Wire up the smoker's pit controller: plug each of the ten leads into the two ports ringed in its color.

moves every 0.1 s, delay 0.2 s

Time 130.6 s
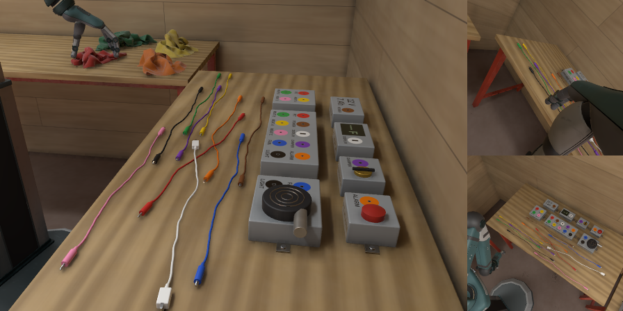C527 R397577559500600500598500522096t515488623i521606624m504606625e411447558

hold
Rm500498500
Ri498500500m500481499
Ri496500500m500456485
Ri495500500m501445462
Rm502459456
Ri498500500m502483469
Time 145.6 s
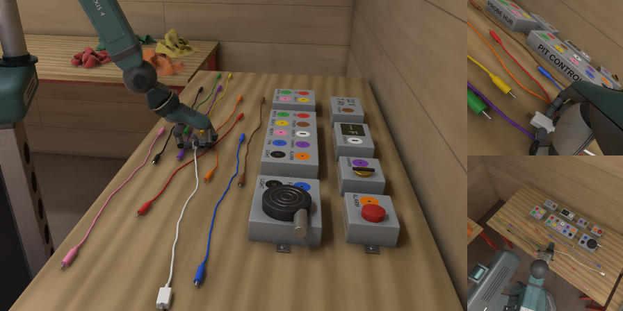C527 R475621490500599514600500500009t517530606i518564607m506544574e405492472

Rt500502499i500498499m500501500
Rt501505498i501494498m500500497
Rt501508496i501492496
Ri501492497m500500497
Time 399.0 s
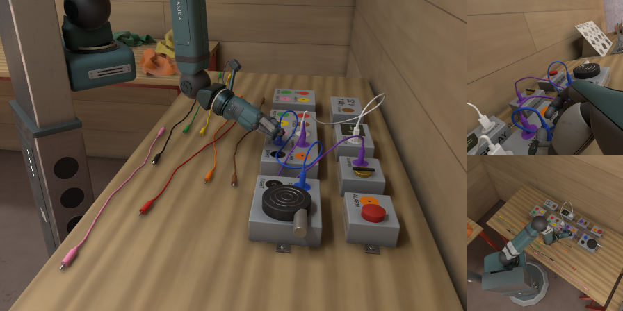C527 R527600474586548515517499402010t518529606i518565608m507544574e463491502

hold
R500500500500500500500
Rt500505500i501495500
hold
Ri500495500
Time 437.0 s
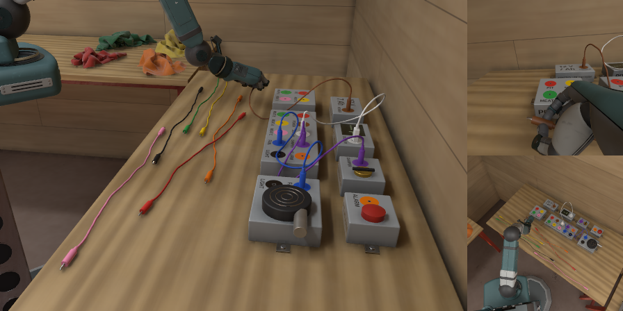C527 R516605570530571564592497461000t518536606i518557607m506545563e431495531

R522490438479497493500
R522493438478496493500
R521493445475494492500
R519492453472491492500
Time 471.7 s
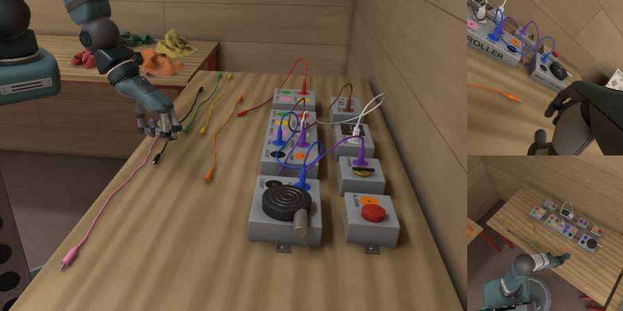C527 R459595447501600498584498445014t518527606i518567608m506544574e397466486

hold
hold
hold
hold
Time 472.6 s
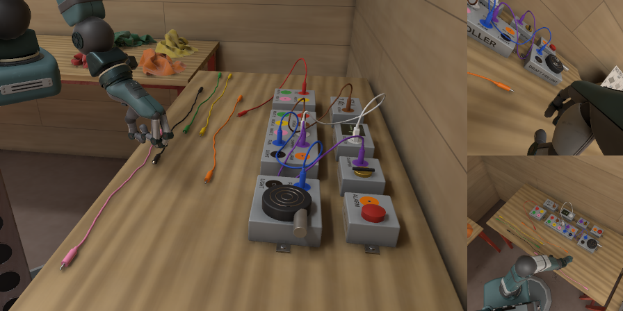C527 R457596443498600496584500445014t518527606i518567608m506544574e396467483

R500500501 B500500551
B500500561
B500500569
R501500501 B500500574
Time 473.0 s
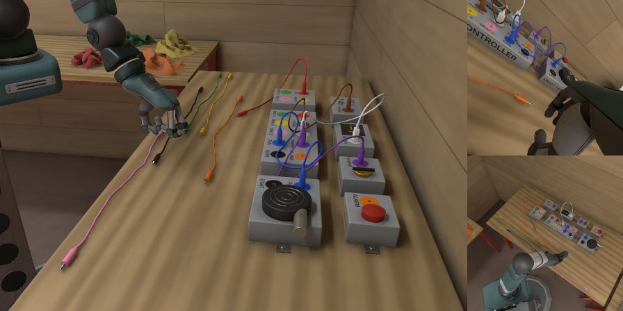C527 R463596456498600496590500456014t518527606i518567608m506544574e398467488

B500500577
B500500578
B500500576
B500500571
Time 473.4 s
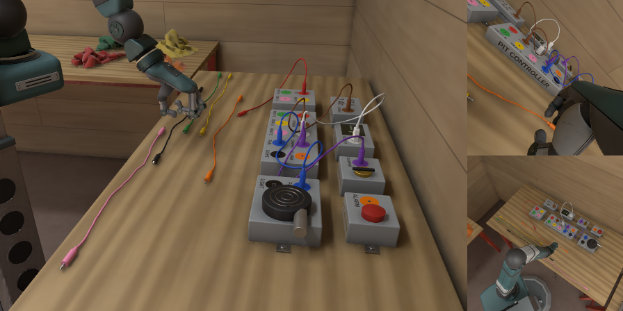C527 R469596482499600496597500477014t518527606i518567608m506544574e399467498

B500500565
R500500500 B500500556
B500500545
B500500533
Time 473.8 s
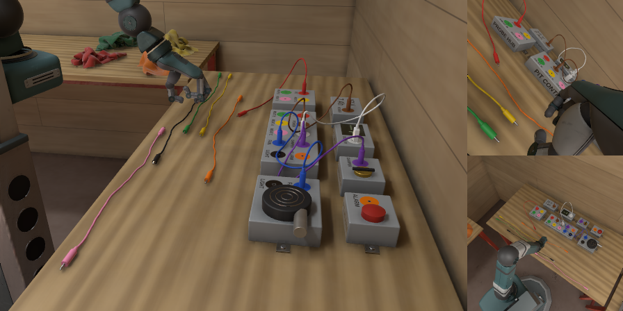C527 R470596506500600496600500497014t518527606i518567608m506544574e398467508

R500500499 B500500520
B501500508
B506500500
B514500499
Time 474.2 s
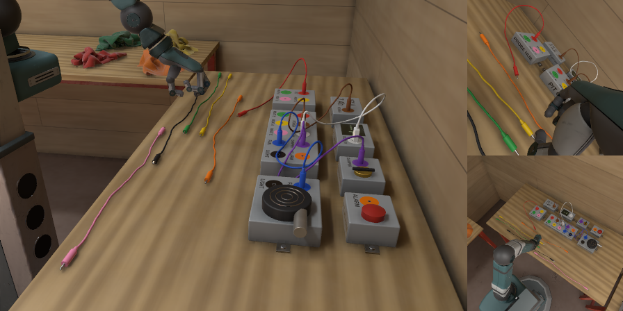C527 R469596516501600496600500506014t518527606i518567608m506544574e397467513

B523500499
B532500500
B540500500
B547500501
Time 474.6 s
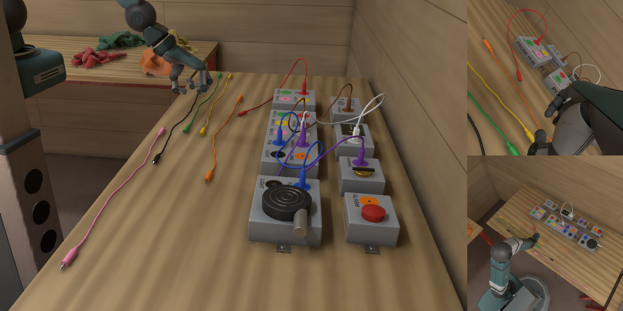C527 R471596522501600496600500505014t518527606i518567608m506544574e398467518

B554500501
B560500501
B564500500
B567500500
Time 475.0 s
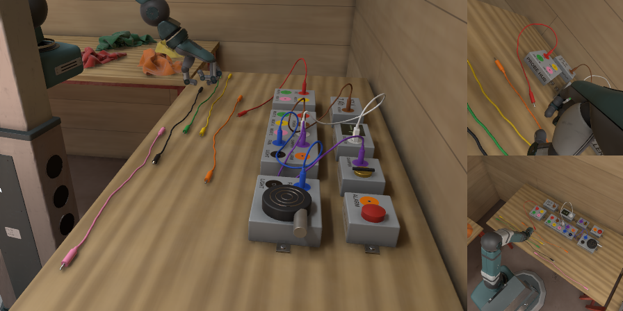C527 R477596542501600496600500506014t518527606i518567608m506544574e404467536

B571500501
B572500501
B573500501
B571500500
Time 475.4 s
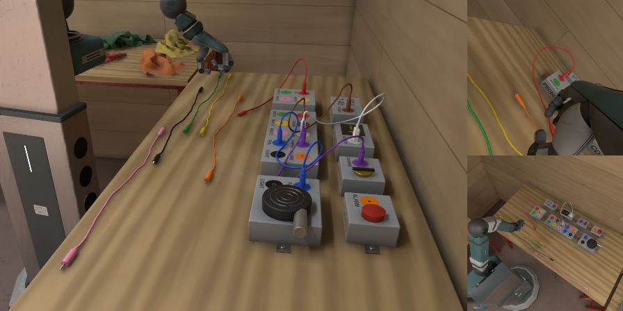C527 R485596570501600496600500506014t518527606i518567608m506544574e412467563

B569500501
B565500501
B562500501
B556500500
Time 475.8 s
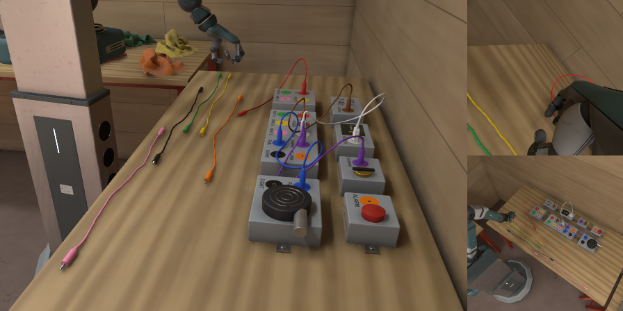C527 R494596599501600496600500506014t518527606i518567608m506544574e421467592

B550500500
B543500500
B536500500
B527500500
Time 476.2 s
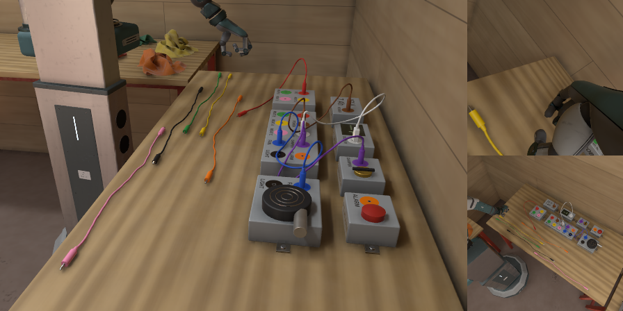C527 R501596621501600495600500506014t518527606i518567608m506544574e427467616

B518500500
B509500500
B503500497
B500500487
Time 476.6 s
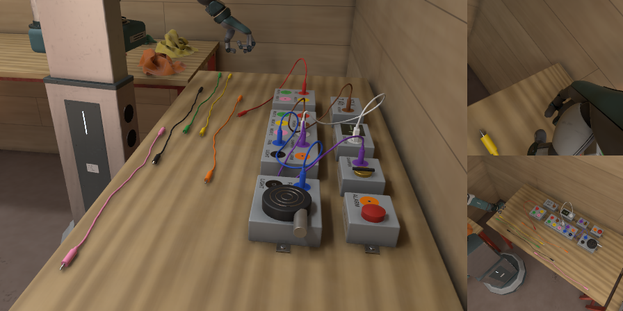C527 R504596631501600495600500506014t518527606i518567608m506544574e431467628

B500500473
R500500499 B500500458
B500500447
B500500438
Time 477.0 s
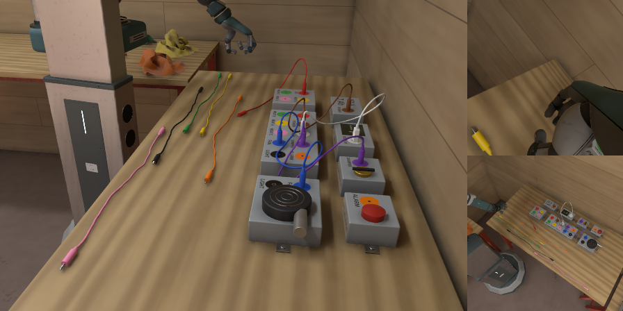C527 R504596625501600496600500501014t518527606i518567608m506544574e432467627

B500500430
B500500425
R500500499 B500500423
B500500423
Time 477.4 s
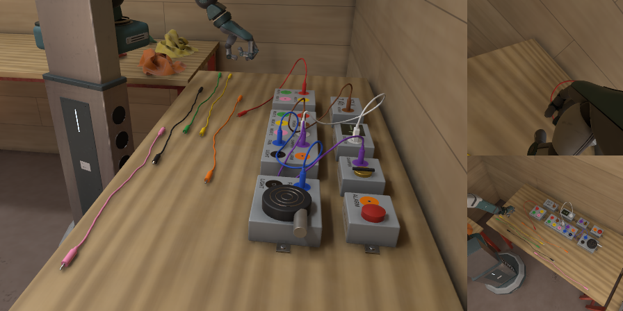C527 R504596603500600495598500482014t518527606i518567608m506544574e433467618

B500500426
B500500430
B500500438
B500500447
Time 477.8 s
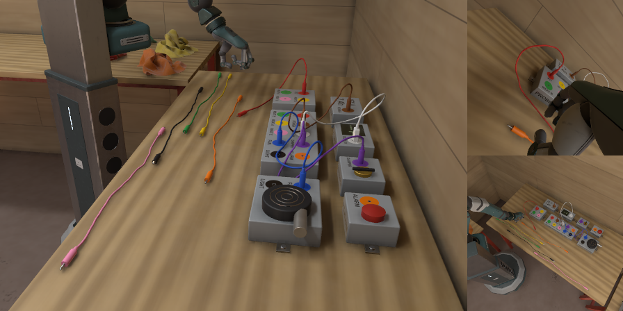C527 R499596577499600496592500461014t518527606i518567608m506544574e433467608

R500499500 B500500459
B500500472
R501500501 B500500486
B504500495
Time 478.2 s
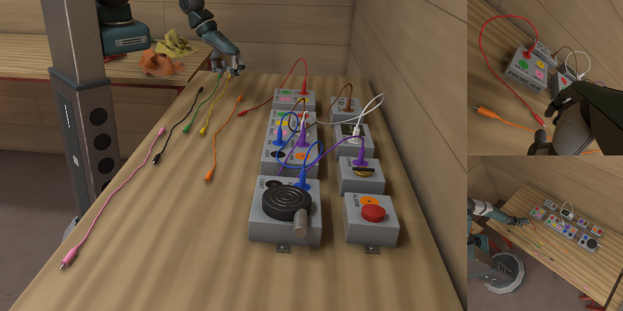C527 R492596561498600496585500448014t518527606i518567608m506544574e431467600

B514500500
B522500501
B520500501
hold
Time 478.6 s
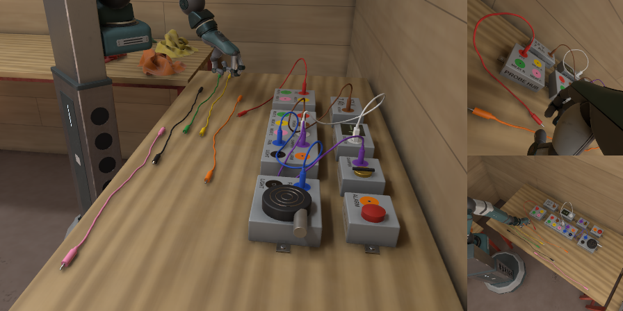C527 R494596561498600496584499446014t518527606i518567608m506544574e433467601

hold
R498499499
hold
hold
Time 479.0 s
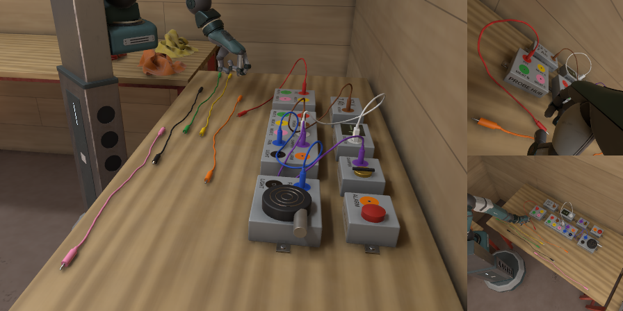C527 R497596564498600496584500446014t518527606i518567608m506544574e437467604

hold
hold
hold
R501507492499499501500t500504500i500497500
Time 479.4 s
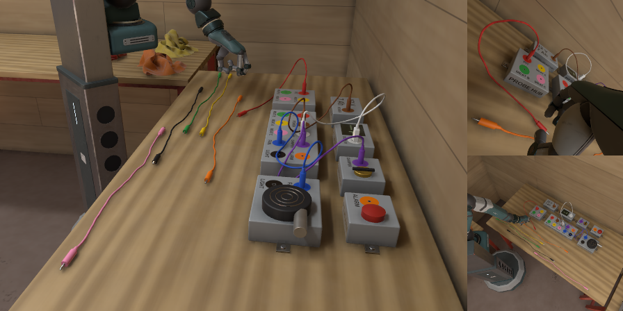C527 R498596564498600496585500447014t518527606i518567608m506544574e437467604

R502514483497498502500t500502499i500498499
R504522474496498503500t500506498i500494498m500500497
R505525469495498503500t500500499i500498500m500500499
R503522472496498502500t500505498i501494498m500500498
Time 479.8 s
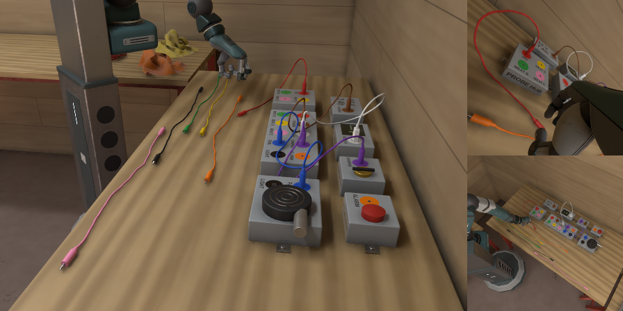C527 R498600559496600493585500448010t518529606i518565607m506544574e439469601

R502516480497498502500t500499500i500499500m500500501
R500508490498499501500t501505499i501494498m500500499
Rt500498502i499503502m500500502
hold
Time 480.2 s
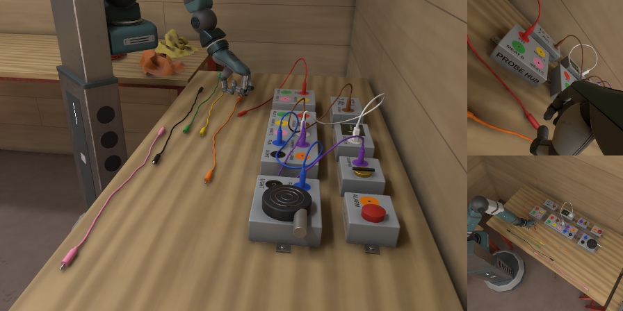C527 R500608549493599488587501450005t518532605i518561606m506544573e446476592

hold
R505505497
R509512494
R512518492
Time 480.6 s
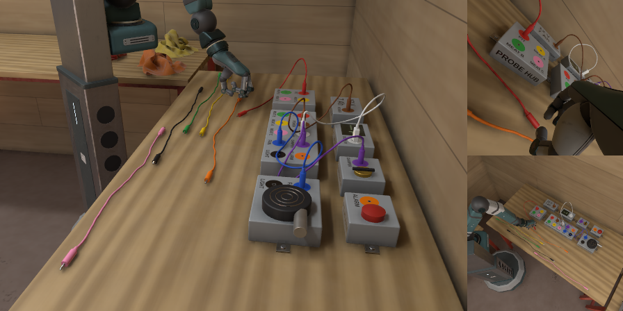C527 R500608549493599488587500450008t518531606i518563608m506544574e446477592

R513521492
R510521495
R505519498
R501514500
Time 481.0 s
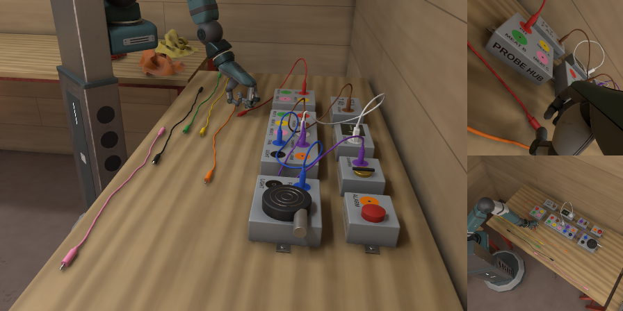C527 R505616546493599488587500451008t518531606i518563608m506544574e451483588

R500509500t500504500i501496500
R500504500t500502499i500498499m500500499
R500502501500500500500t501505498i501495498m500500497
Rt501507497i501493497
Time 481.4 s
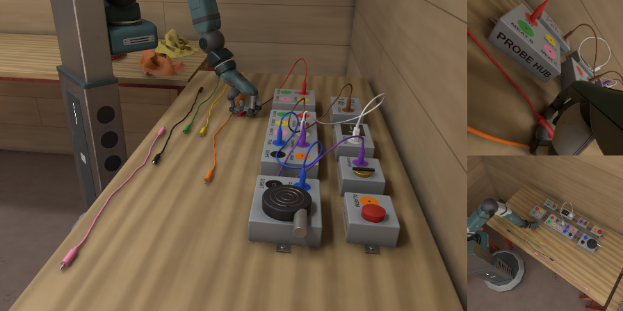C527 R506621545494599488587500451005t518532606i518562607m506544574e455488585

Rt501507497m500500497
Rt501506498i501495498m500500497
R499500500499499500500t500506498i501495498m500500497
R500501500496495501500m500500497
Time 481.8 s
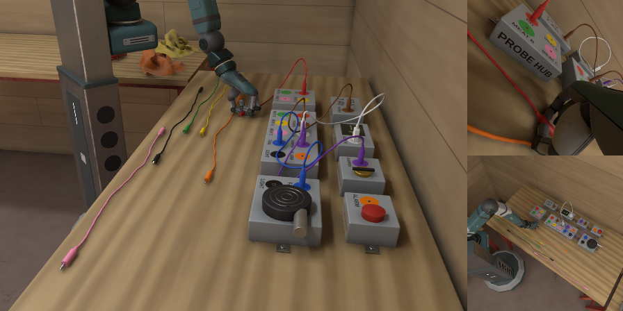C527 R506621545494599488587500451000t518536605i519558606m507544571e455488585

R500501500492491501500i501494498m500500497
R500501500489488502500t501506497m500500497
R500501501486485502500m500500497
R500501501484483503500
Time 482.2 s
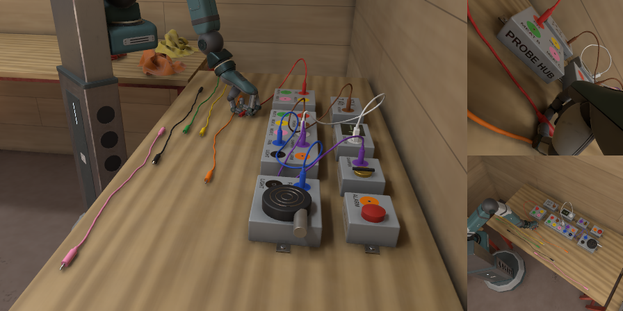C527 R506621545494598480591497459000t518537605i519558606m507544567e455488585

R500501501482482503500t500505498m500501498
R500501501481483504500i501494498m500501498
R499502501481483504500
R499502501481484504500t500504498i501495498
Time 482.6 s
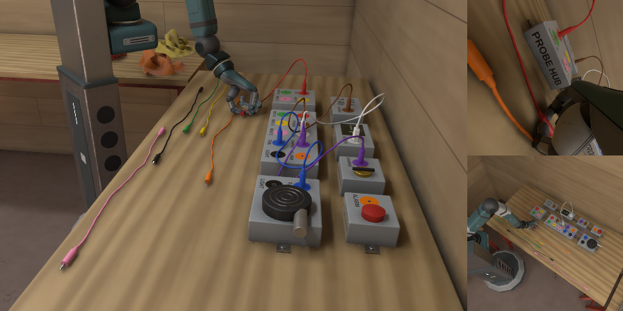C527 R506620544498590456598493483000t518537605i519559606m507544564e457489586

R499502501482486504500t500504499
R500502500484489503500i501495499
R499502500487491503500i501494498
R499501500493495502500t501506497i501493497
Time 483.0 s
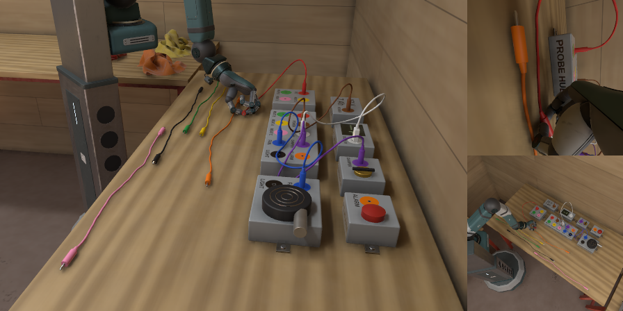C527 R506620544506575435600497505000t518537605i519559607m507545563e459492585

R500499500497498501500t501507497
R500495499i501492497
R499489499
R499483500
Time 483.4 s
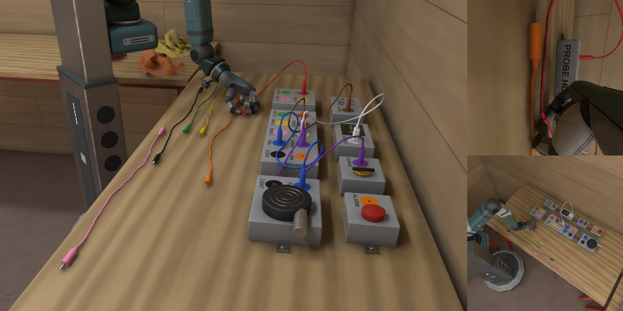C527 R506619544509569429599500512000t518536605i519559607m507545563e460493585

R500481500
R500487500
hold
hold
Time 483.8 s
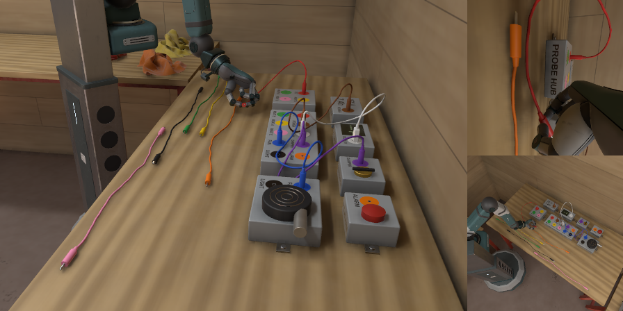C527 R506613544509569428599500512000t518536606i519558608m507545563e457488587

hold
R504489497502502498500
R510479494504504495500
R519478488508508491500
R526484482513512487500
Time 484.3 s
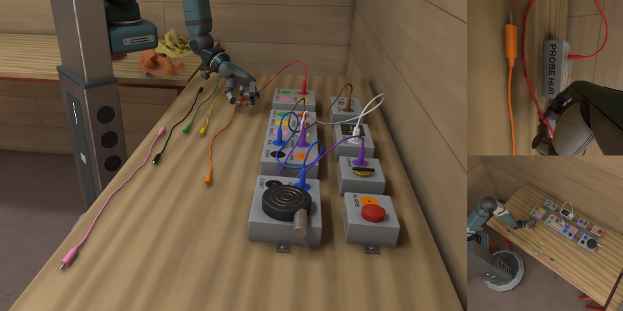C527 R507611543508570429599499511000t518536606i519558608m507545563e456486588

R533488477516515483500
R535491475517516481500
R532492477518516480500
R528493480519516480500
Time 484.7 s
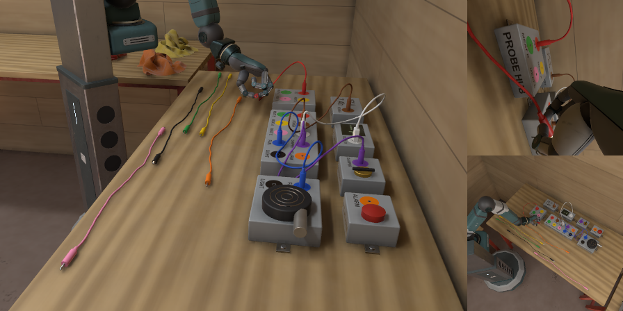C527 R517604537511580440598481493000t518536606i519558608m507545563e454484589

R521493484519516479500
R516493486518516479500
R513493487518516479500
R511494487519515479500
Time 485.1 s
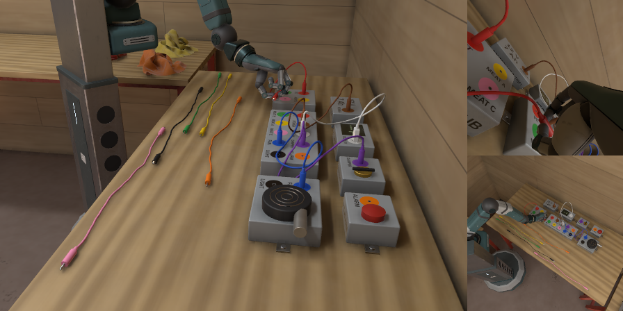C527 R530601529523589460584461462000t518536606i519558608m507545563e456489586

R510494486519515478500
R509494486518515478500
R508494486518514478500
R507495485519514478500
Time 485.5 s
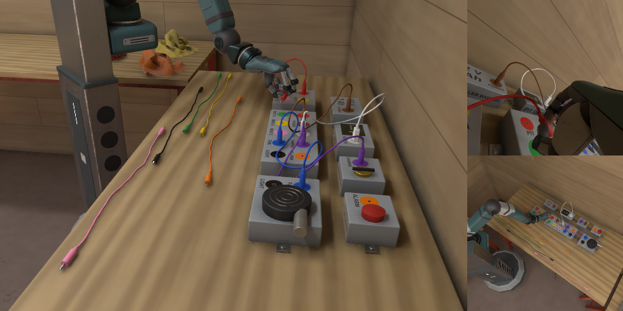C527 R535598524543587477558453433000t518536606i519558608m507545563e457492583

R506496484519513478500
R506497484519513477500
R505498485519512477500
R504498486518511477500
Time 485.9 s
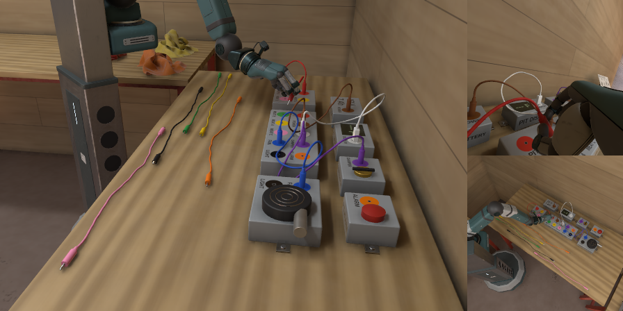C527 R540596518566574489528461412000t518536606i519558608m507545563e458496580

R503499487516510479500
R502499488514508482500
R501500491511506487500
R501500494507504491500
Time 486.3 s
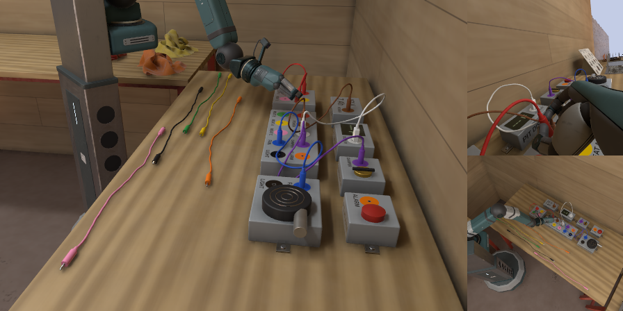C527 R543594513585552493503481402000t518536606i519558608m507545563e460501577

R500501497503502495500
R500500498501501498500
hold
hold
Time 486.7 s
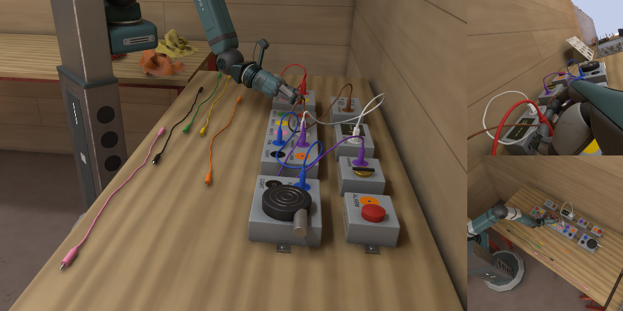C527 R544594510592540493495493400000t518536606i519558608m507545563e460504575

hold
R503501506500499500500
R506502512500498499500
R509505518501498499500
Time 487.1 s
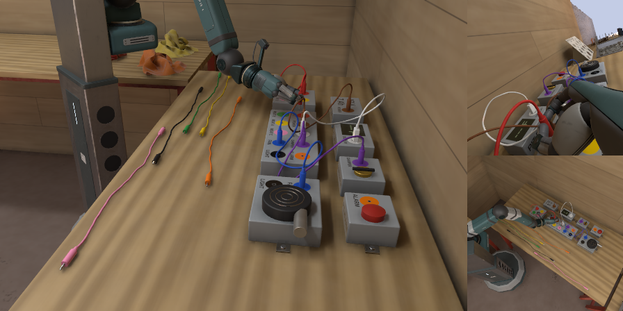C527 R544594510592539493495493400000t518536606i519558608m507545563e460504575

R510508520501497498500
R507512515
R503515507
R501512502
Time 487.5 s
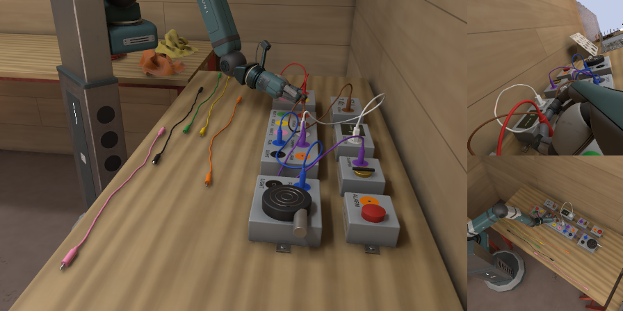C527 R547596517593537497499494400000t518536606i519558608m507545563e463505577

R501508501
R501505500500500500500
R500504500
R499505500
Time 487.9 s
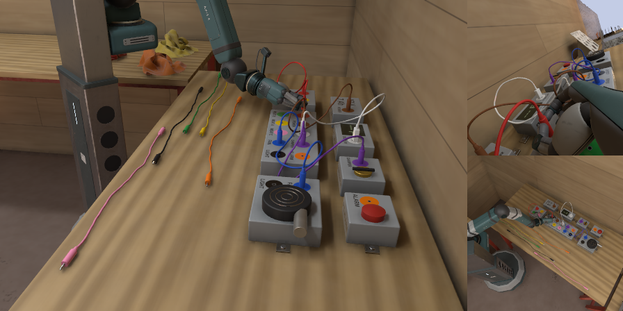C527 R548601518593537497499494400000t518536606i519558608m507545563e464509576

R499505500
hold
hold
hold
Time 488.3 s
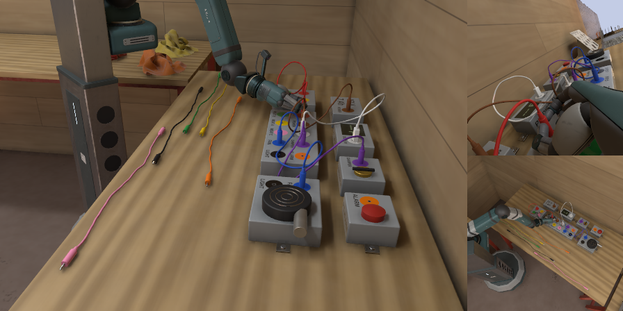C527 R548602518593537497499494400000t518536606i519558608m507545563e465511576

R500503500t500511494i502490494
R500505500t500513493i502488493
R500506501t500514492i502487492
R500507501
R499508501
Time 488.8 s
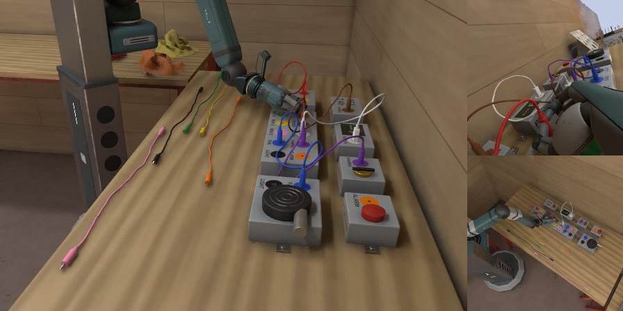C527 R548603518593537497499494400000t518537606i519558607m507545563e465511576

R500506500t500513493i499488493
R500506500
R501506500
R500504501i493490494
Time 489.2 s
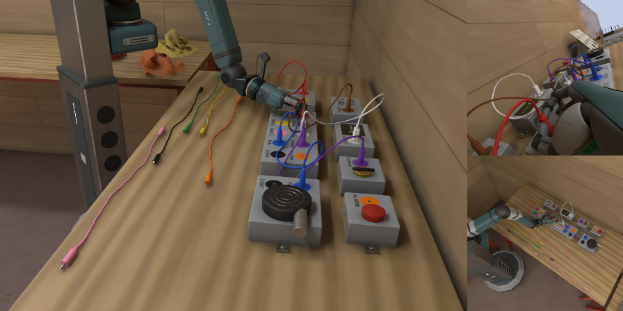C527 R548604518593537497499494400000t519536606i524557607m507545563e465512576

R499504502
R499505501t501514493i496489493
R499506500
R499506500
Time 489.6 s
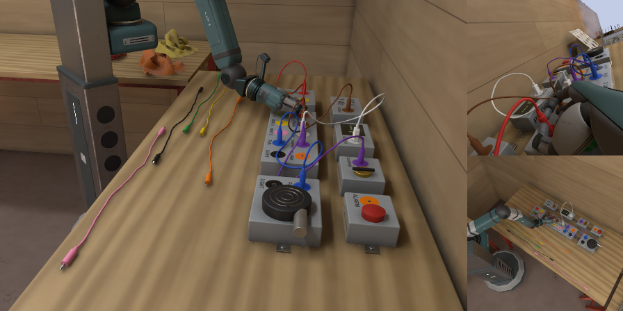C527 R548604518593537497499494400000t518537605i519558608m507545563e465513576

hold
hold
R499503501
R500501500t500509495i502490494
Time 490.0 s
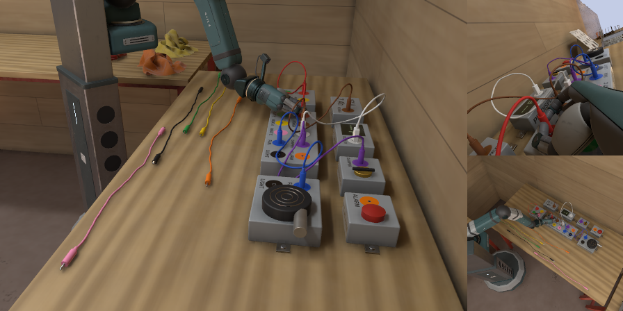C527 R548605518593537497499494400000t519537605i519558608m507545563e466513576

R500501500t500503498i501496498
Rt500499500i500501500
Rt500497501i499503500
Rt500495501i499505500
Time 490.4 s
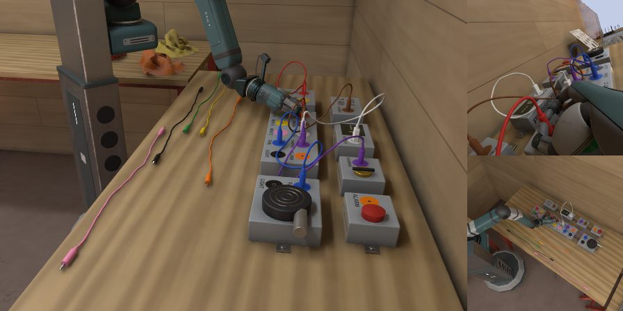C527 R548605518593537497499494400000t519537605i519558608m507545563e465513576

Rt499492502i499506500m500499505
Rt499494501i499504500m500498507
Rt499497500m500498508
R500499500m500500506
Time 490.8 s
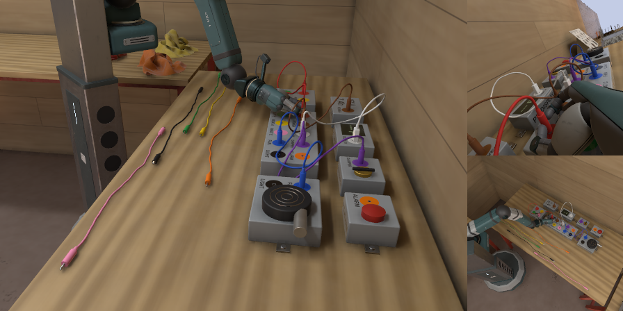C527 R548605518593537497499494400007t519532607i518564608m507544564e465513576

R500497500m500501504
R500496500m500501503
hold
hold
